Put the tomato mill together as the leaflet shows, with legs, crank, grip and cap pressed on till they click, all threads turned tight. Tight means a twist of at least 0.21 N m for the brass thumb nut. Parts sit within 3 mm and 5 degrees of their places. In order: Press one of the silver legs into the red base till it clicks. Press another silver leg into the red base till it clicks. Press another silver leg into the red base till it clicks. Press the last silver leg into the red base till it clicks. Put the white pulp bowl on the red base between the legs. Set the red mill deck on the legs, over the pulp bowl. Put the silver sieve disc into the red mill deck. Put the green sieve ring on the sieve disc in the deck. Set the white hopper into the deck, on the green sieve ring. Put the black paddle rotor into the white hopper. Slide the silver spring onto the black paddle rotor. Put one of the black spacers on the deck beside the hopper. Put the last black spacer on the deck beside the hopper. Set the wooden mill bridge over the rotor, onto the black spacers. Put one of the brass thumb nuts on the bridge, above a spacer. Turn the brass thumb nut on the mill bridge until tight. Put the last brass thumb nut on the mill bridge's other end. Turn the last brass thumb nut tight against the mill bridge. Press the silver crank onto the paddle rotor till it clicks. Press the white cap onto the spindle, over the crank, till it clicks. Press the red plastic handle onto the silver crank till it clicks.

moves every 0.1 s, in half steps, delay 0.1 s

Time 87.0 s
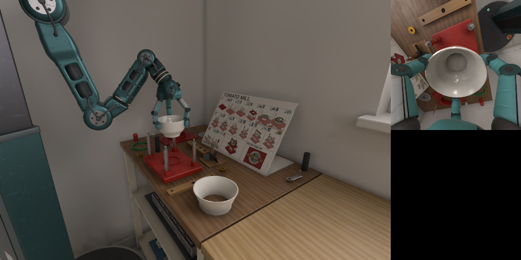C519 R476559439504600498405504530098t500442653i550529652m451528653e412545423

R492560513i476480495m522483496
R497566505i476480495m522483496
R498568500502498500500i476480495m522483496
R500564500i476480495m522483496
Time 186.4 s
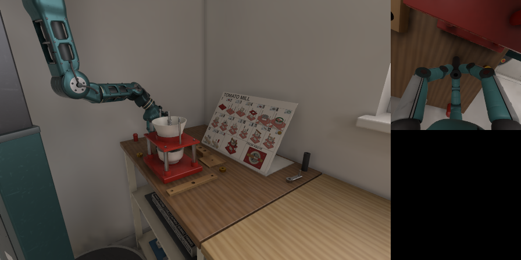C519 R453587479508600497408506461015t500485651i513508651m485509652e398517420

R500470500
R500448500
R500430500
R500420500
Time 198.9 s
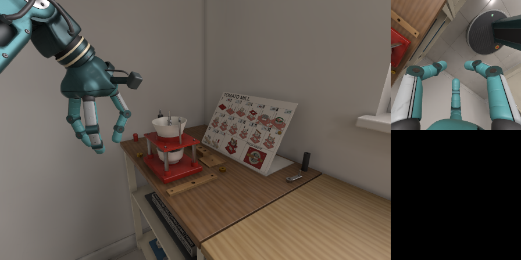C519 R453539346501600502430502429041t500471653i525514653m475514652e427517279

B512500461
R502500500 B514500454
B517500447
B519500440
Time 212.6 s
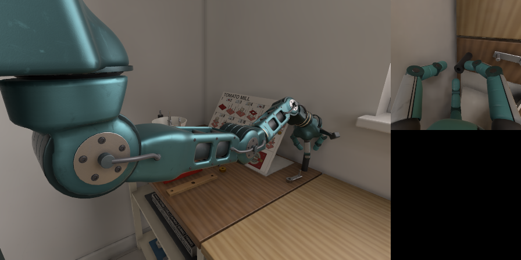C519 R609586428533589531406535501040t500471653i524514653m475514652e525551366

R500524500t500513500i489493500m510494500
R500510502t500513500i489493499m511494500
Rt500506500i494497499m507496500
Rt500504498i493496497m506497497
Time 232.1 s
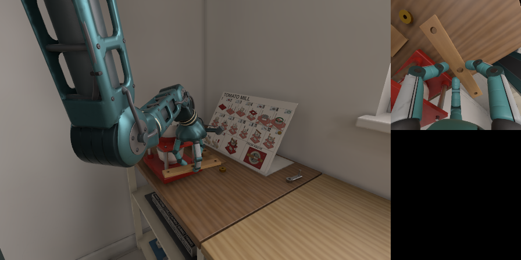C519 R496576400501600502435502424036t500475652i526515653m480512652e468527322

R478396527494520501500t500504499m506497498
R471396540496514501500
R470402547498512500500i490494496
R471408554502514502500
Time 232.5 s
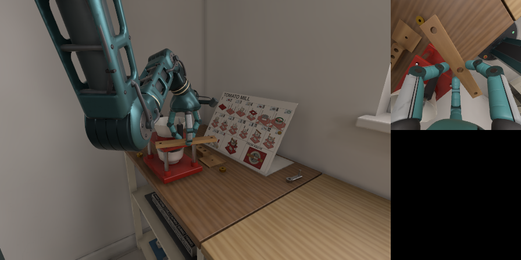C519 R492557406501600500427501432035t500476652i527515653m480511652e469525331

R478418558504516501500
R486428560500522502500
R492438560496526503500t500501500i492495498m503498499
R496454547496522501500
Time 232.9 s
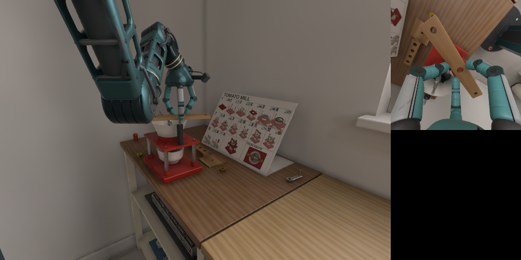C519 R487539420499600501416500445035t500476652i527515653m480511652e469516353

R498474529498514500500i492495497
R500488512500508500500
hold
hold
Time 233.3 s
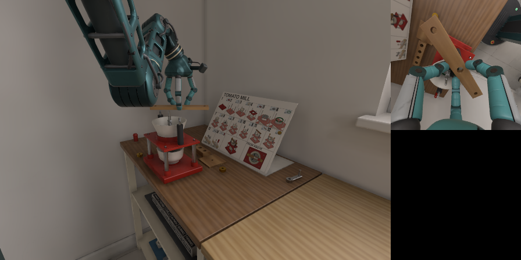C519 R487535424499600500413500451036t500475652i527515653m480512652e468513359

hold
hold
R500500502 B500500496
B499500489
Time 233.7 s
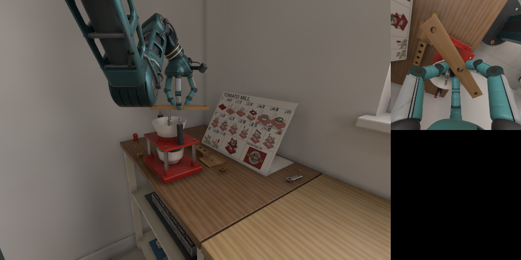C519 R487535424499600500413500451036t500475652i527515653m480512652e468513359

B499500480
B498500473
R502500498 B498500465
B497500458
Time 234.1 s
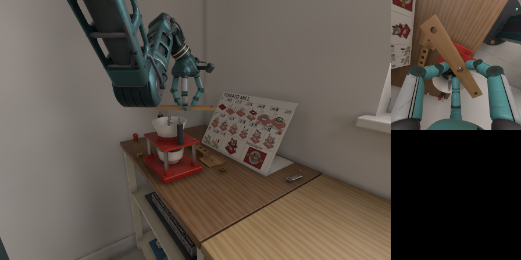C519 R496535420500600500409500458036t500475652i527515653m480512652e472513357

B497500451
R502498500 B497500445
R502498498 B497500439
B496500434
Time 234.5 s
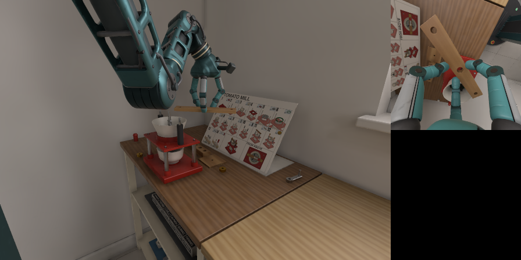C519 R514535410500600500404500473036t500475652i527515653m480512652e480513352

B495500429
B495500425
B495500421
B495500419
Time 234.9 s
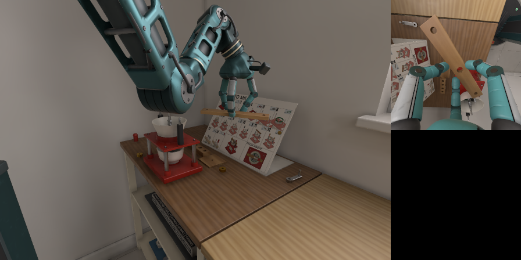C519 R535535392500600501400500495036t500475652i527515653m480512652e489513342

R502500500 B495500416
B495501414
B495501414
B495501414
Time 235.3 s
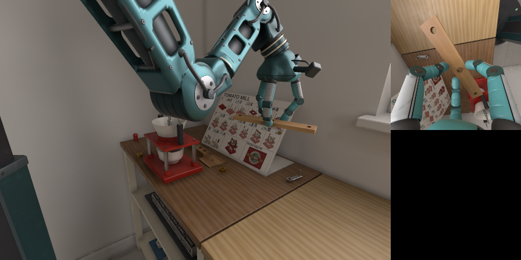C519 R554535367500600501402500520036t500475652i527515653m480512652e497513330

B495501416
B495501418
B495501420
B495501423
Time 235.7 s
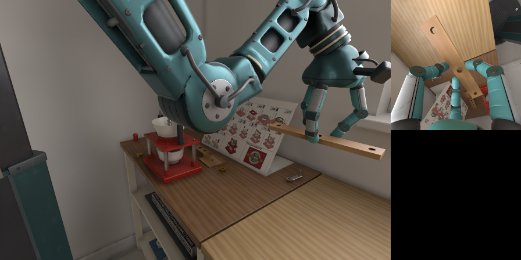C519 R564535341500600501408500540036t500475652i527515653m480512652e501513319

B495501426
B496501432
B497501437
B497501443
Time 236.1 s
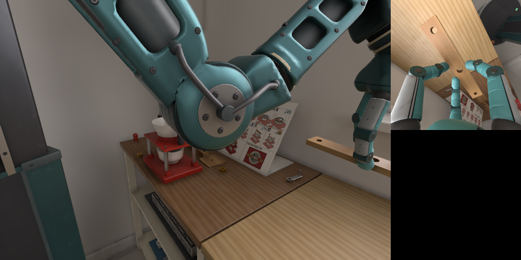C519 R569535312500600501421500561036t500475652i527515653m480512652e502513304

R500500502 B497500449
B497500455
B498500461
B498500469
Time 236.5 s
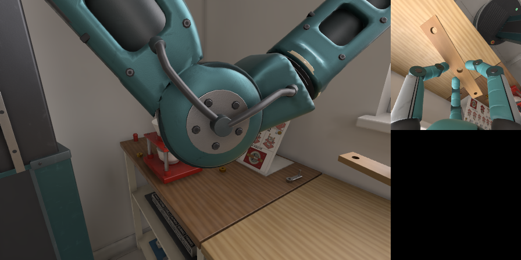C519 R569535297500600501429500570036t500475652i527515653m480512652e502513298

B499500477
R500500502 B499500485
B500500492
B496500496
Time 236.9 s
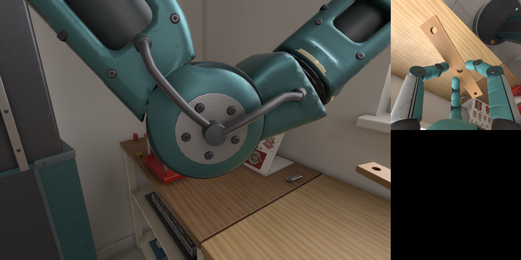C519 R568535289500600501433500574036t500475652i527515653m480512652e501513293

B486500493
B473501486
B461501480
B451501476
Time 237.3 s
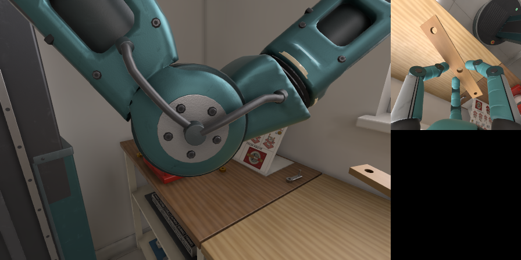C519 R561536290500600501437499577036t500475652i527515653m480512652e493513298

B443501473
B438502467
R500500500 B435502465
B435502465
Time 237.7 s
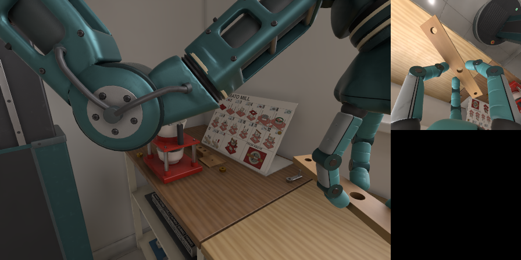C519 R544535297500600501443500582036t500475652i527515653m480512652e480513307

B437502467
B442502469
B450501474
B459501479
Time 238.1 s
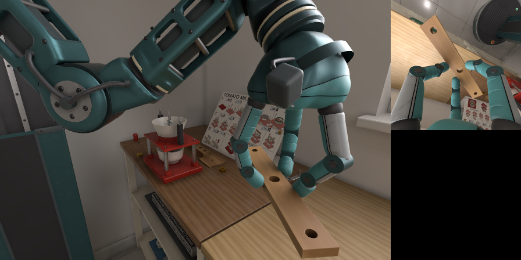C519 R523535307501600500452500588036t500475652i527515653m480512652e459513326

B470501484
R505504495500500502500 B482501490
B494500499
B497500508
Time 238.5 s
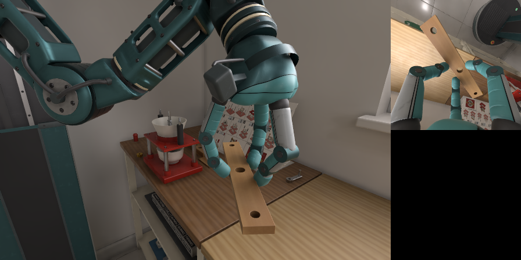C519 R517535311500600500454500589036t500475652i527515653m480512652e454512332

B494500519
B488500531
R497496508 B484500543
B479499553
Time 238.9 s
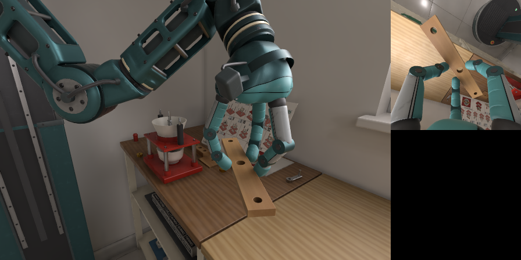C519 R519536323500600501448499585036t500475652i527515653m480512652e453512340

R497496506 B476499563
B473499570
R500500500 B472498576
B470498581
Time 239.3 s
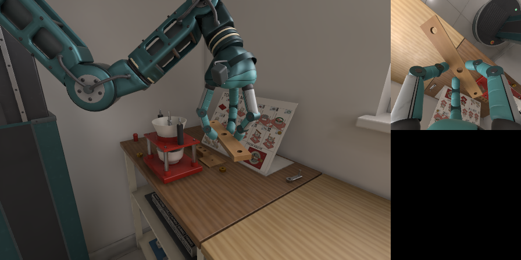C519 R515536357500600500432500573036t500475652i527515653m480512652e448512360

B470498583
B469498584
R498498500 B470497583
B470498579
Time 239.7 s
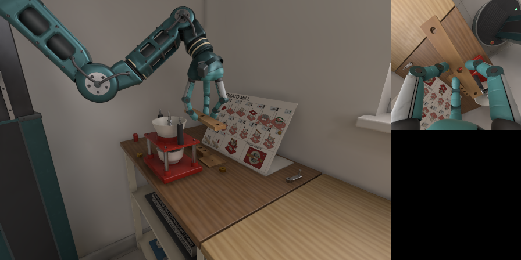C519 R503535397500600500417500555036t500475652i527515653m480512652e437512383

B472498573
B475498565
B479498558
R502500498 B483499546
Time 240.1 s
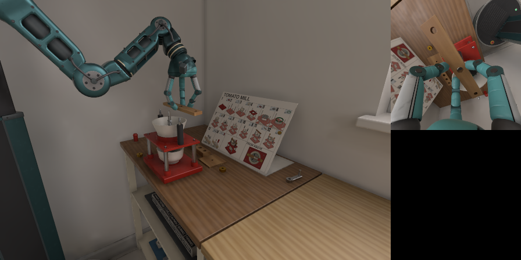C519 R488535423500600500408500540036t500475652i527515653m480512652e427512397

R503500495 B487499535
B490499524
B495499512
R501500496
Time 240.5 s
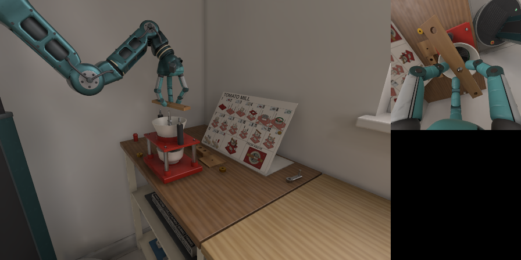C519 R478535436500600500405500530036t500475652i527515653m480512652e418512406

hold
hold
hold
hold
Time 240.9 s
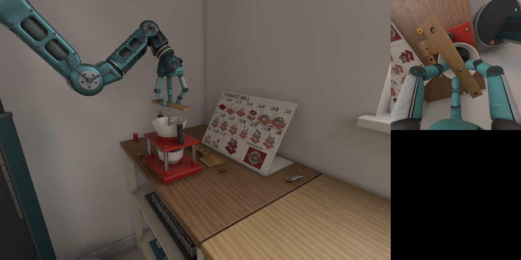C519 R478535435500600500405500531036t500475652i527515653m480512652e418512405

B500500500
R499500506500506500500
R498502512500512500500
R497504523500520500500
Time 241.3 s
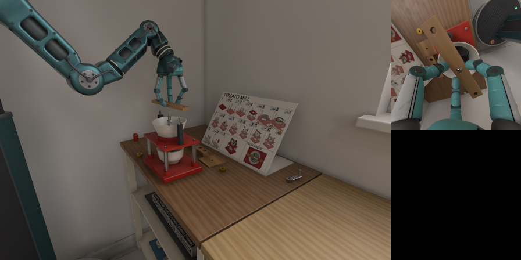C519 R478536437500600500406500535036t500475652i527515653m480512652e418512406

R496508529500524500500
R495512523500518500500
R496512513500510500500
R499508504
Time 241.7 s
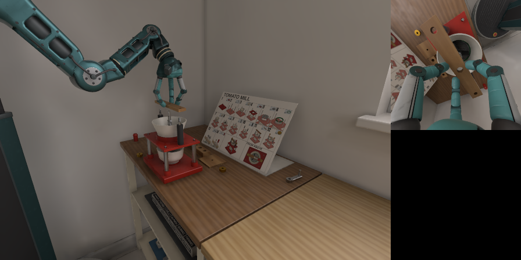C519 R477538441500600500411500546036t500475652i527515653m480512652e418510409

hold
hold
R500500498
hold
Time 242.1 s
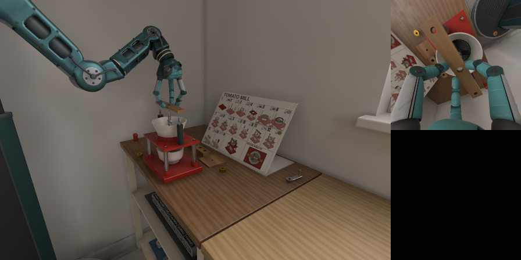C519 R477538441500600500412500547036t500475652i527515653m480512652e418510409

hold
hold
R498508500
R498518500500502498500
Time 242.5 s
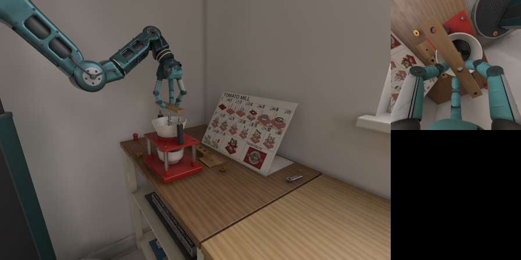C519 R477539441500600500412500547036t500475652i527515653m480512652e418510409

R498524502
R500524502
R500524500
R500520498
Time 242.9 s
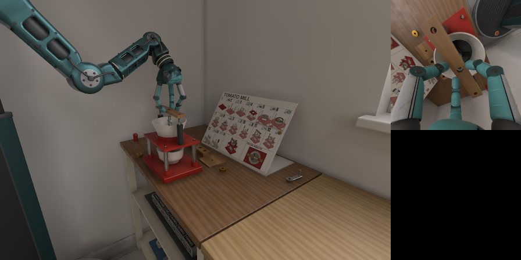C519 R477544442500600500412500547036t500475652i527515653m480512652e417512408

R500510498
hold
R500500500
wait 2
R500508500
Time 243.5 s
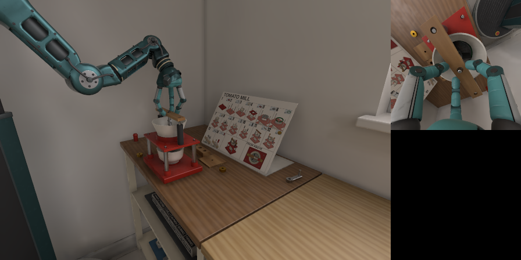C519 R477546441500600500412500547036t500475652i527515653m480512652e416512408

R500518500
R500524500
R500522500
R500514500
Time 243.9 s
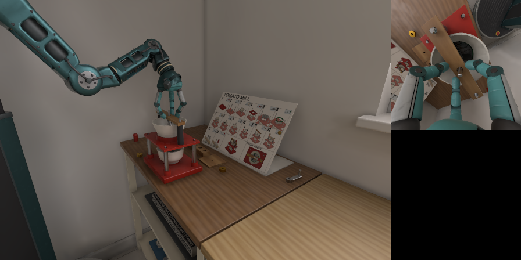C519 R477549441500600500412500547036t500475652i527515653m480512652e416513407

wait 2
Rt500500499i493496498m502499499
Rt500495500i498499499m496502500
Rt500489500i504502499m490506500
Rt500488501i506503499m488507500
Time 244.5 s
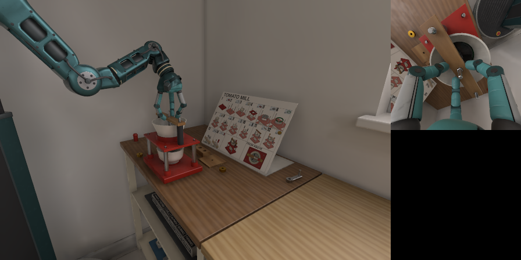C519 R477550441501600500412500547037t500474652i527515653m479512652e415513407

Ri506503500m490506501
Rm495503500
Ri501501500
hold
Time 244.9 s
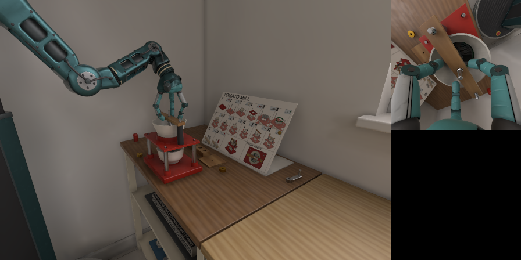C519 R477551441500600500412500547058t500463652i532519652m467519652e415513407

R500492500
R500480500
R493468509498498502500
R484458527496494503500
R471456551497490505500t500502500i498499500m502499500
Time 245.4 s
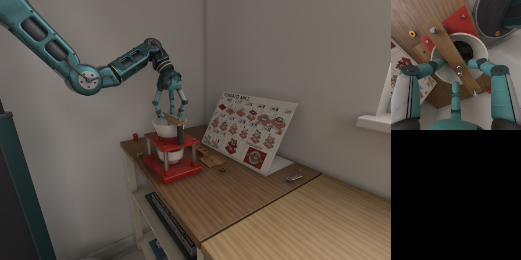C519 R476546443499600499411500547058t500463652i532519652m467519652e416511410

R456464575495486507500t500505499i494496499m506496499
R445478586495484509500t500501500i499499500m501500500
R439490587495484511500m500500501
R436510580497486510500t500500501i501501501m499500501
